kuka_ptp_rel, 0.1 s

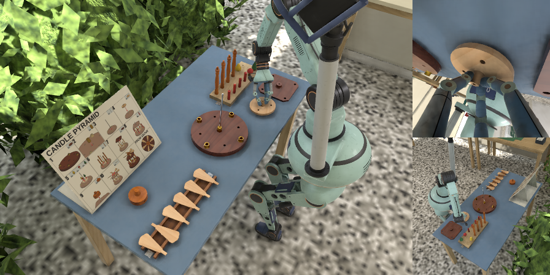R joints 31 36 114 18 63 92, 238 -110 39, -43 50 -75, -76 -65 0, 8, tips 0 -25 153, 5 3 145, -5 2 146. Torso joints 195. Base. Camera -169 1067 1186, 34 -55 -76, -84 -54 1

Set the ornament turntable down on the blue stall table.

PTP_REL {A1 0.07, A2 -0.75, A3 0.18, A4 -0.13, A5 0.55, A6 0.16}
GRIP(0.0)
